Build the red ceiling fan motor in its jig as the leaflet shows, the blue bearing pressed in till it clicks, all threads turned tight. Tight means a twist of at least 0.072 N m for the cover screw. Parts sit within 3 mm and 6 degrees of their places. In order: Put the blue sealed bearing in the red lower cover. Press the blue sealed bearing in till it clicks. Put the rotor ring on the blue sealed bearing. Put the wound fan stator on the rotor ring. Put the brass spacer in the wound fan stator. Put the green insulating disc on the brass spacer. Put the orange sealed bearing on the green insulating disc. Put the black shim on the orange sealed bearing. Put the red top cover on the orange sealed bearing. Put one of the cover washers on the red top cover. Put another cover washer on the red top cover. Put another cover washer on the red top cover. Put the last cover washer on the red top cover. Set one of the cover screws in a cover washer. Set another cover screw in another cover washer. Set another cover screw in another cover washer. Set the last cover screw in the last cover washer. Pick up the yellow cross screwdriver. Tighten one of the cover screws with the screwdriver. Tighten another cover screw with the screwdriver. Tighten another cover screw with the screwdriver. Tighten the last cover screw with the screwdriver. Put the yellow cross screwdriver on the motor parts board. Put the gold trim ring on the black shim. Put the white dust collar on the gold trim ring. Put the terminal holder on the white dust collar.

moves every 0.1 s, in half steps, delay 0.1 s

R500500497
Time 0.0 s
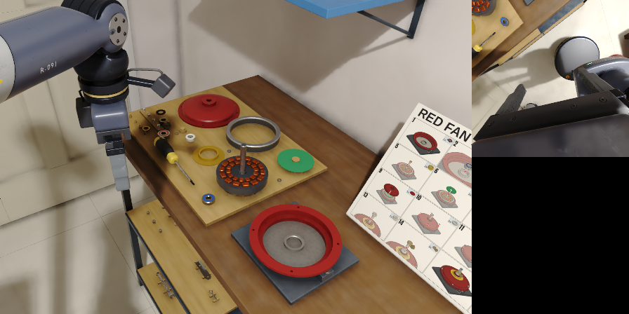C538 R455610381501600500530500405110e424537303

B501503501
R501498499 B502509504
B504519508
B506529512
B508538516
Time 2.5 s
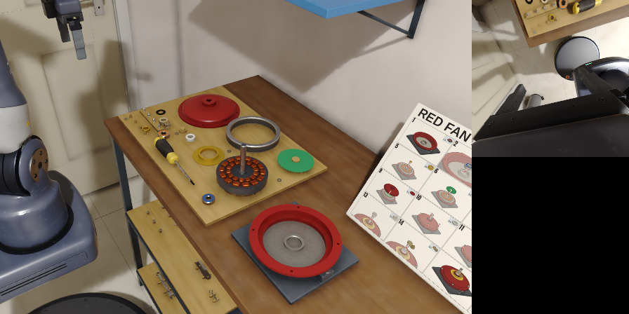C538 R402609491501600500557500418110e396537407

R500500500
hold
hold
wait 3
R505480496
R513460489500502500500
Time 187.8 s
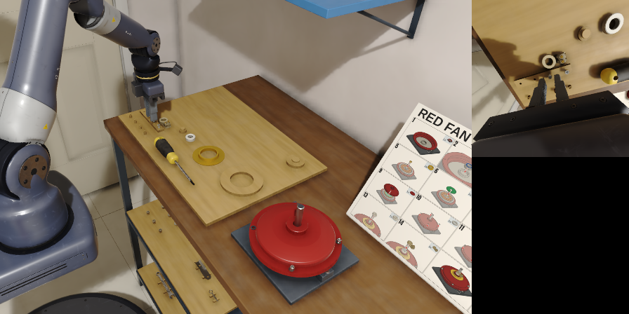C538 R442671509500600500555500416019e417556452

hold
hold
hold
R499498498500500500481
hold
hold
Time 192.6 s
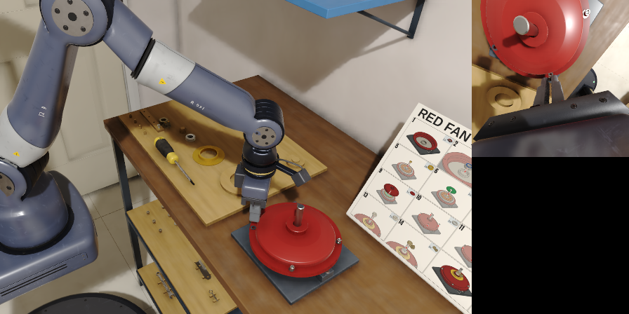C538 R515659400500600500480500402008e445552401

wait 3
R494514501
R489528501
R492528502
R496520500
R497512499
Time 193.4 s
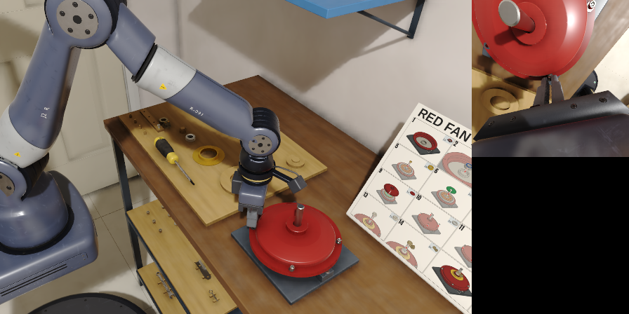C538 R513664400500600500480500402008e446553401

hold
hold
R497502499
R497496499
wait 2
R499504498
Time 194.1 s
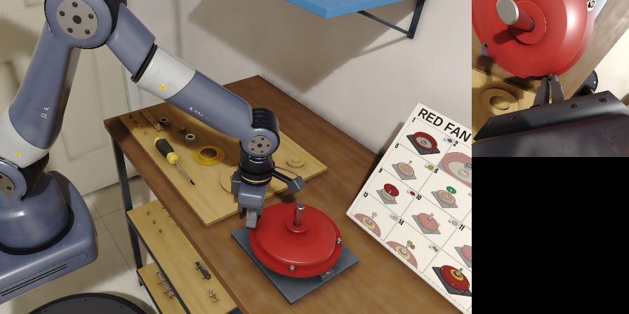C538 R513664400500600500480500402008e446553401

R499508498
R500508500
hold
hold
R500498500
R500494500
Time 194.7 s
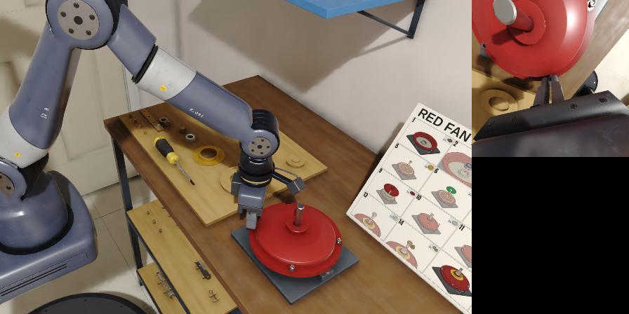C538 R513664400500600500480500402008e447553401

hold
hold
R500504500
R500508500
hold
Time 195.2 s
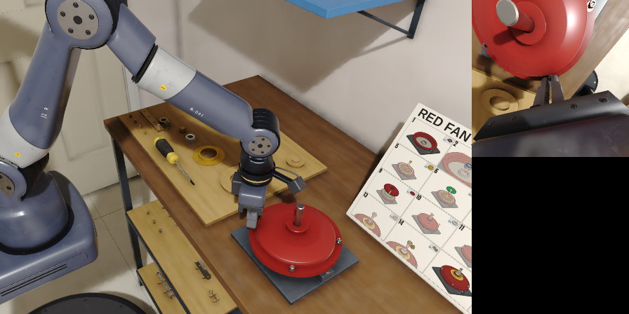C538 R513664400500600500480500402008e447553401

hold
R499498498
R499494498
R498494501
R496496502
R496504502
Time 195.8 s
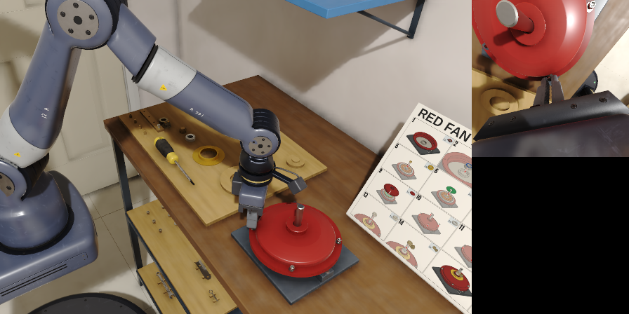C538 R513664400500600500480500402008e446553401

R498508501
R497508499
R497502499
hold
hold
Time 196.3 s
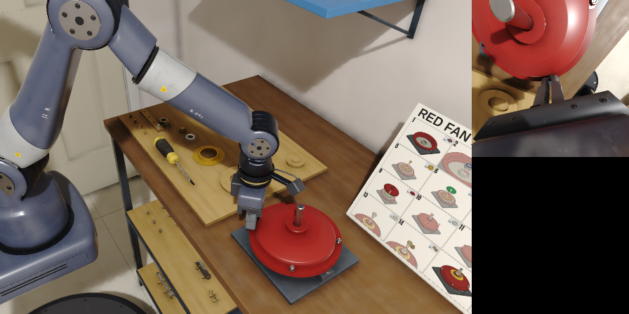C538 R513665400500600500480500402008e447553401

R500506500
R501510497
R499508498
hold
hold
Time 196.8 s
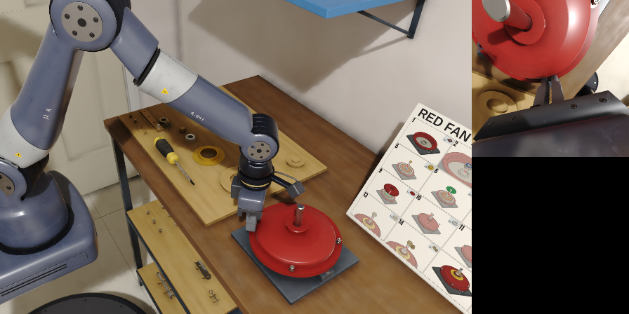C538 R513666400500600500480500402008e448554401

R500500500500500500510
R500500500500500500508
hold
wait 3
R497484499
R495468504
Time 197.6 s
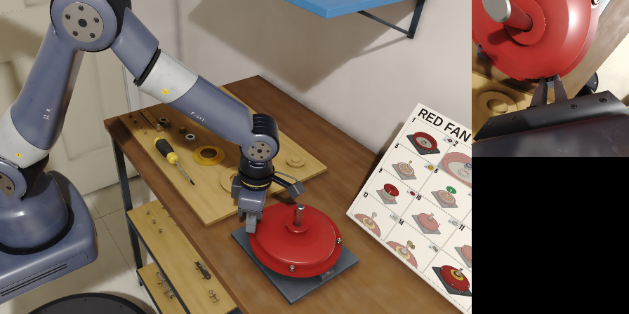C538 R513666400500600500480500402016e447553401

R483462524
R466470550500498500503
R450480577500496500500
R438486596500494500500
R431492606500490500500
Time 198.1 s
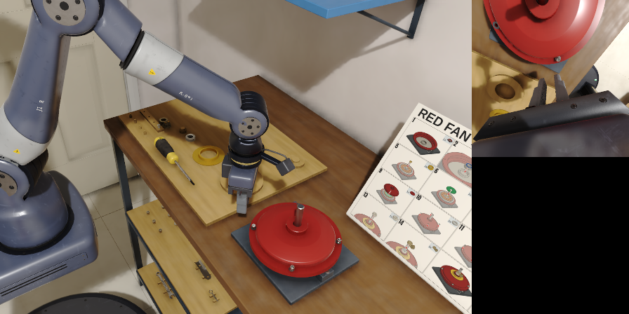C538 R507659410500600500482500402019e440549405

R433496605500490500500
R433500605501488502500
R432502604501486502500
R431502606502486499500
R431504606502484499500
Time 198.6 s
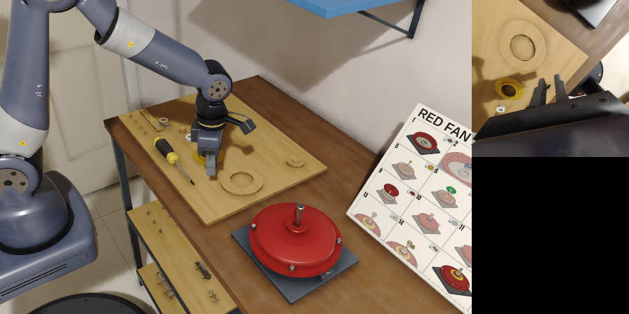C538 R489658439500600499492499400019e429545415

R431506606501484502500
R433508605501484502500
R433508605501486502500
R432510608503488501500
R434510607503488501500
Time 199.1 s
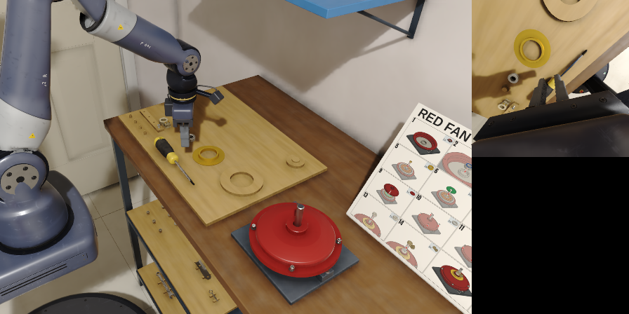C538 R468660471500600499508499400019e422546429

R435512604501490502500
R437514604501494502500
R439518596503496501500
R454518571
R471516547502498499500
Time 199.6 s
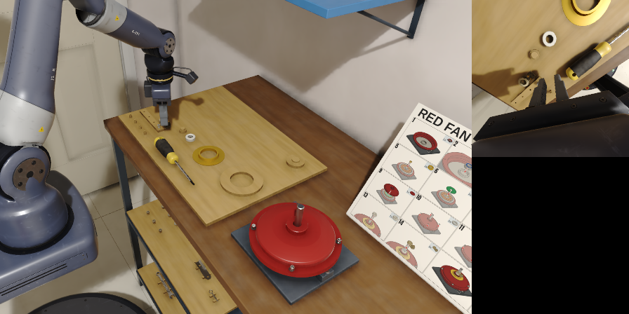C538 R452664496500600499514499401019e419550441

R488510521
hold
R499498498501500502500
hold
hold
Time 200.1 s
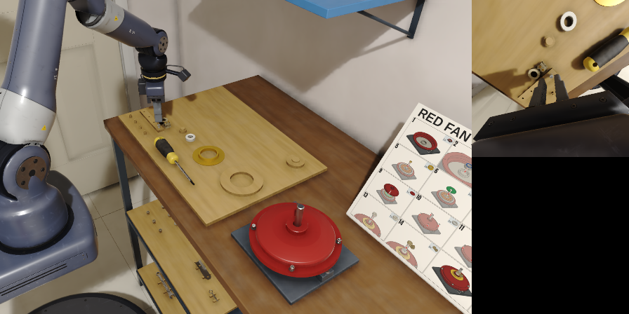C538 R448666503500600500515500401019e418552446

hold
hold
R503498496
hold
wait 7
R493512495
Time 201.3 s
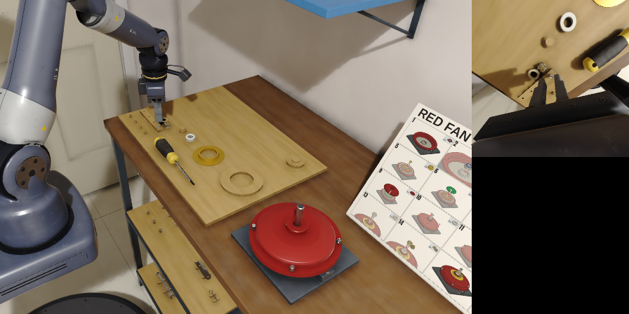C538 R448666503500600500515500401019e419552446

R488526493
R490530494
R496524497
R499514498
hold
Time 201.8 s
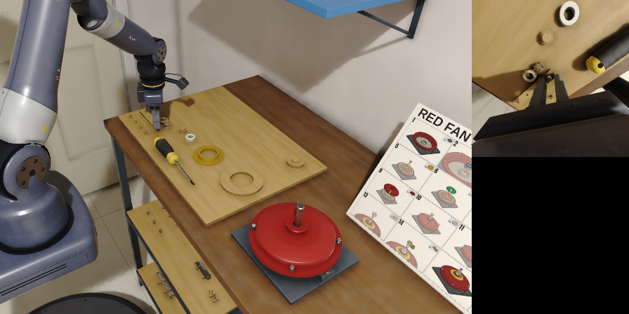C538 R447672502500600500515500401019e419554448

hold
hold
R501498497500500500481
hold
hold
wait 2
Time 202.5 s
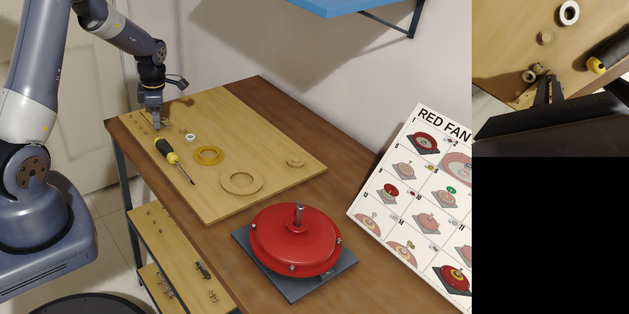C538 R447673502500600500515500401008e419554449

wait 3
R501482497
R507466492500502500500
R530460470500508500500
R555464447500518500500
R577466430500528500500
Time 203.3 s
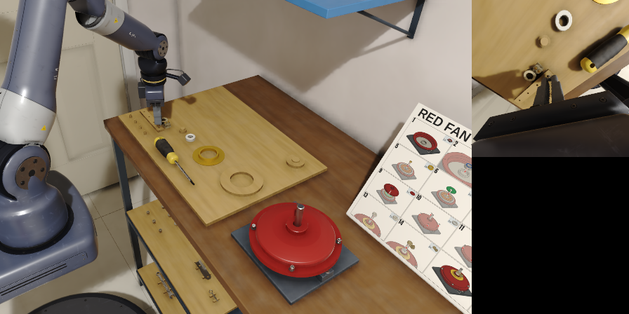C538 R449667500500600500512500401008e419552445

R589470417500538500500
R595476412500548500500
R594480415499556498500
R594482415499566498500
R595484412497576499500
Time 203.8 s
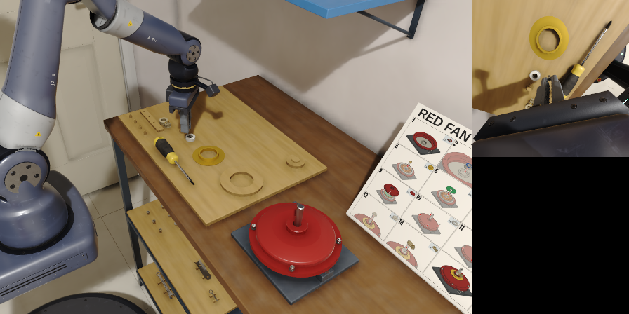C538 R473660478500600500474500404008e426548432

R597486411497584499500
R594488415499584498500
R594488415500584500500
R595490412500582500500
R597494411497576499500
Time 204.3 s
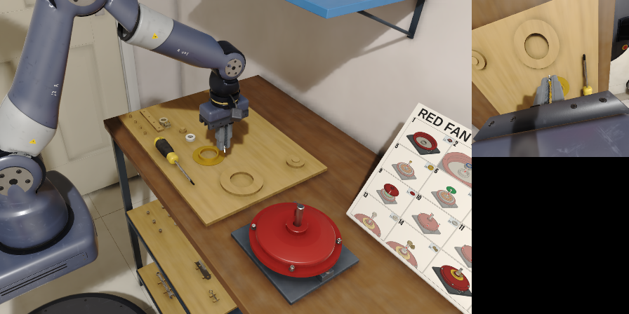C538 R502656452499600501410500456008e440551421

R596494414497566499500
R596496414499556498500
R594500415499546498500
R593504416500536500500
R586510421500528500500
